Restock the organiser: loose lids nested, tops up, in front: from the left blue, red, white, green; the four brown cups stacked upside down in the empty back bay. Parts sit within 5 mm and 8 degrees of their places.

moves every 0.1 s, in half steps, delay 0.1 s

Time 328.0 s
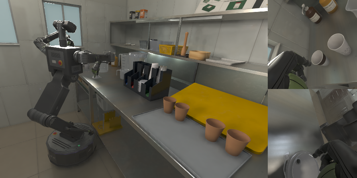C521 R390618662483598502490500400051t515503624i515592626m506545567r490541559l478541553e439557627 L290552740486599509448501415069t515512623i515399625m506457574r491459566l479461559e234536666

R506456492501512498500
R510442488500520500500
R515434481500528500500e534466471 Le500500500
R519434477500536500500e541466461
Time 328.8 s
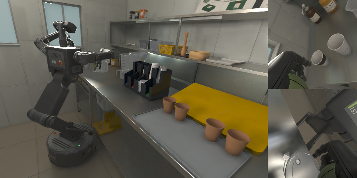C521 R398594655485598510449501414051t514502624i515591626m506545567r490542559l478541553e455545611 L290552739486599509448500415069t515512623i515399625m506457574r491459566l479461559e235537666

R537452460500538500500
R538456459500538500500
R542458457500540500500
R543460455499540502500e533484417
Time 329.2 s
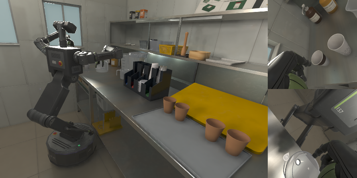C521 R406585646489598514427501432051t514502624i515591625m506545567r490542559l478541553e463542595 L290552740486599509448501415069t515512623i515399625m506457574r491459566l479461559e235537666

R545462457500538500500
R545464457500538500500
R543466455500540500500
R545468454500540500500t501507501i500494501
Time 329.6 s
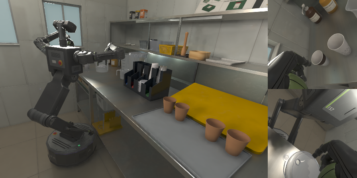C521 R416577637492598516410500456051t514502624i515591625m506545567r490542559l478541553e468541576 L290552739486599509448501415069t515512623i515399625m506457574r491459566l479461559e234536666

R547470453500538500500
R547472453500538500500
R546474455500538500500
R549476455500540500500
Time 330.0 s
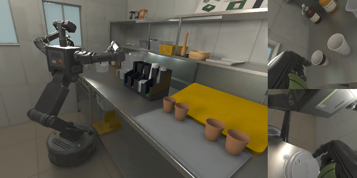C521 R425571629496598518402500480051t515503625i515592626m506545567r490542559l478541553e469542562 L290552739486599509448501415069t515512623i515399625m506457574r491459566l479461559e234536666

R549476455498540499500
R549478455498538499500
R549482455500538500500
R550484453500538500500
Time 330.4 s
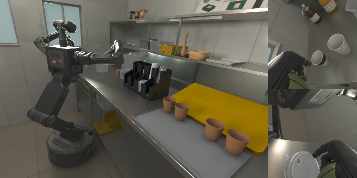C521 R437566618502598518401500513051t515503625i515592626m506545567r490542559l478541553e466547541 L290552739486599509448501415069t515512623i515399625m506457574r491459566l479461559e234536666

R550486453500540500500
R550486453501540498500
R552486454500540497500
R551488456498538499500e477524456
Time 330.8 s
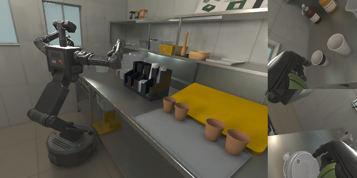C521 R449564608507598517409500541051t515503625i515592626m506545567r490542559l478541553e461552528 L290552739486599509448501415069t515512623i515399625m506457574r491459566l479461559e234536666

R552492454500538500500e476528463
R553494456500540500500
R553496456500540500500
R553498456498538499500
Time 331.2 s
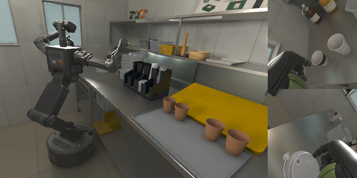C521 R460562598511598514425499566051t515503625i515592626m506545567r490542559l478541553e456557520 L290552739486599510448501415069t515512623i515399625m506457574r491459566l479461559e234536666

R552498457498538499500
R554498458500540500500
R554500458501540498500
R555504457501538498500e479518478
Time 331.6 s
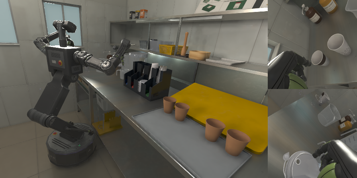C521 R472563588514598510447499585051t515503625i515592626m506545567r490542559l478541553e451560514 L290552739486599509448501415069t515512623i515399625m506457574r491459566l479461559e234536666

R555506457498538499500e484518485
R555506460498540499500
R555506460500540500500
R555508460501538498500
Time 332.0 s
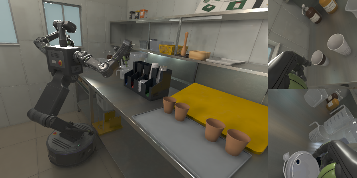C521 R484564579516598506474499596051t515503625i515592626m506545567r490542559l478541553e447563511 L290552739486599509448501415069t515512623i515399625m506457574r491459566l479461559e234536666

R557510458500538497500
R558512459498538499500
R560514461500538500500
R564516462500536500500e494506495
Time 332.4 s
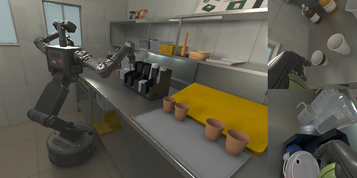C521 R495567570517599501498499600051t515503625i515592626m506545567r490542559l478541553e445563508 L290552739486599510448501415069t515512623i515399625m506457574r491459566l479461559e234536666

R571520459500528500500e500506503
R577522459500520497500
R583524464500510497500
R582524471
